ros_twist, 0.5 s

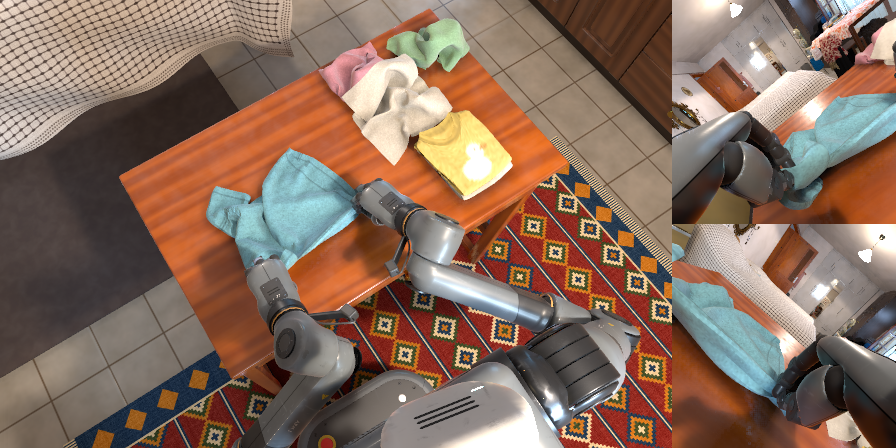R 486 -180 808, 31 5 -95, 93 18 31, 0, tips 16 50 119, 24 55 124, 6 56 124, -13 52 121. L 435 45 872, 32 0 -95, -95 -1 -32, 0, tips 17 -44 121, 24 -57 125, 6 -55 124, -13 -51 121. Base. Camera 143 74 1834, 32 -17 -93, -50 -87 -1

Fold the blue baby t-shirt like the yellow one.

right_twist: {linear: {x: -0.026, y: -0.006, z: -0.018}, angular: {x: -0.04, y: 0.21, z: 0.00}}
right_gripper: {position: 0.000}
right_thumb: {thumb_x: 0.000, thumb_y: 0.000, thumb_z: 0.000}
right_index: {index_x: 0.000, index_y: 0.000, index_z: 0.000}
right_middle: {middle_x: 0.000, middle_y: 0.000, middle_z: 0.000}
right_ring: {ring_x: 0.000, ring_y: 0.000, ring_z: 0.000}
left_twist: {linear: {x: -0.013, y: -0.001, z: -0.049}, angular: {x: 0.00, y: 0.19, z: 0.00}}
left_gripper: {position: 0.000}
left_thumb: {thumb_x: 0.000, thumb_y: 0.000, thumb_z: 0.000}
left_index: {index_x: 0.000, index_y: 0.000, index_z: 0.000}
left_middle: {middle_x: 0.000, middle_y: 0.000, middle_z: 0.000}
left_ring: {ring_x: 0.000, ring_y: 0.000, ring_z: 0.000}
cmd_vel: {linear: {x: 0.000, y: 0.000}, angular: {z: 0.000}}
